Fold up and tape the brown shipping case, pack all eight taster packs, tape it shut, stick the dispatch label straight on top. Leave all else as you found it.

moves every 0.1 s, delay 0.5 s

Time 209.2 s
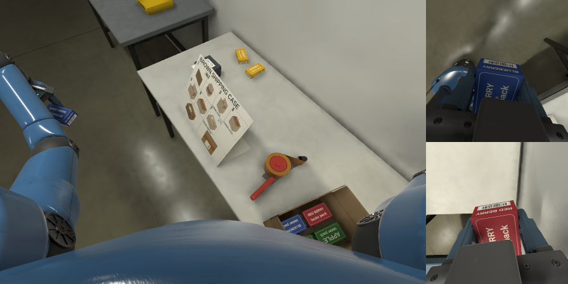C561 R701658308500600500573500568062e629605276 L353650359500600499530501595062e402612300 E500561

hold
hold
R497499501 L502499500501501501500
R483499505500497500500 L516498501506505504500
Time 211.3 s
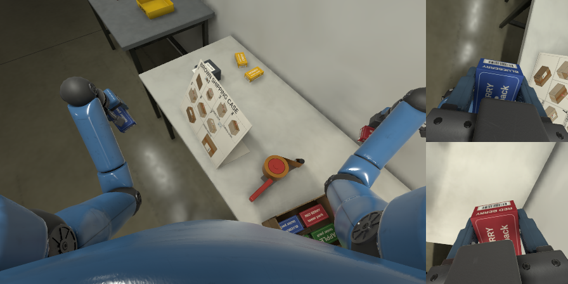C561 R647660345508599509540489591062e593630287 L420644359495590544582479553062e441644275 E500561

R492498540501493500500 L553494497502515501500
R497497519 L553494497502515501500
R500498504501499499500 L553494497501515501500
L554494497501515502500
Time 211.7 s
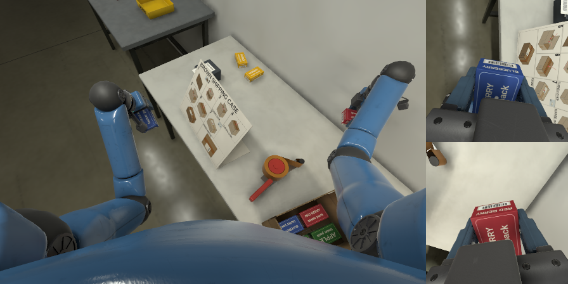C561 R639660367500600500527500596062e595615304 L444641359504587550592478531062e447645271 E500561

L554494497501514503500
L553494497500514503500
L553495497500515503500
L552495497500515503500
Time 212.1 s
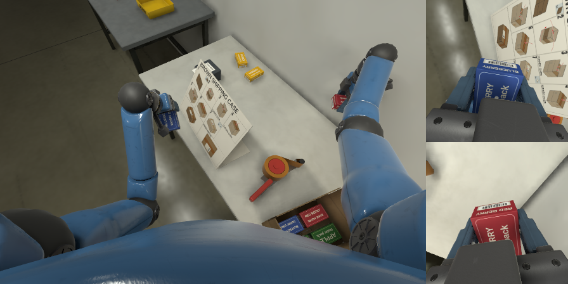C561 R636659380500600500519500598062e596605311 L468639357513585550598480509062e454645272 E500561

L552494496499515503500
L552494496499515504500
L542495496500512503500
L521497498
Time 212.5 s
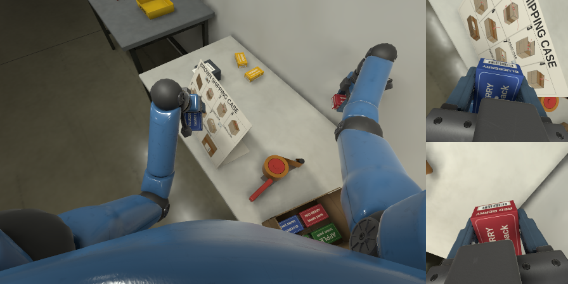C561 R636660381501600500519500598062e595605311 L492637357520586547598485487062e462643276 E500561

L504498499500501500500
hold
hold
hold
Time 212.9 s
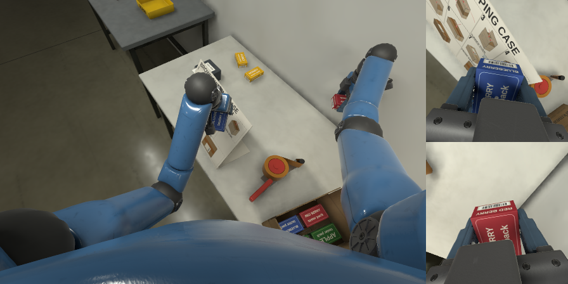C561 R636660380501600500519500598062e595605311 L517635355525588541593491464062e472638281 E500561

hold
B495505492
B485513477
B475522461
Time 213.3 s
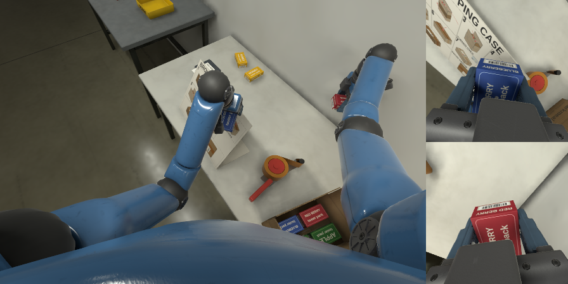C561 R636660380500600500519500598062e596605311 L518634355525588541592491463062e473638281 E500561

B468529451
B465533446
B466532447
B471527455
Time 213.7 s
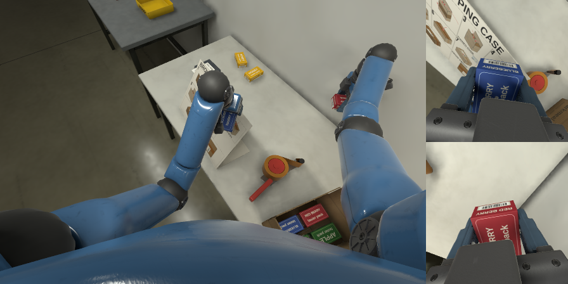C562 R635661379500600499519501598062e594605309 L518635354525588540592491463062e472638279 E500561

B480519467
B491509483
B498502491
B499498485
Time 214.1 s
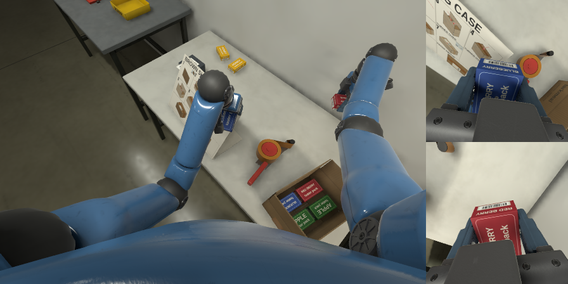C561 R636659381500600500519500598062e595606309 L518634355525588541592491463062e472638281 E500561

L502500501 B496497471
B494496459
B492495449
B491495440
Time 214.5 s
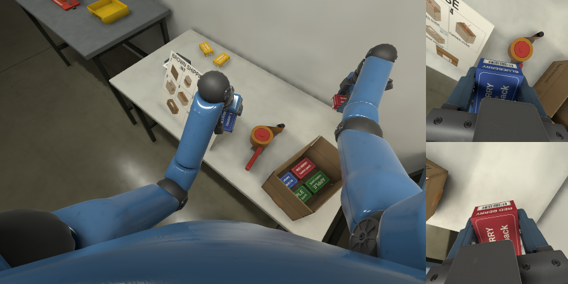C561 R636659381501600501519499598062e597606312 L519634355525588541592491463062e474638283 E500561

B491495433
B491495429
B491494428
B491494430
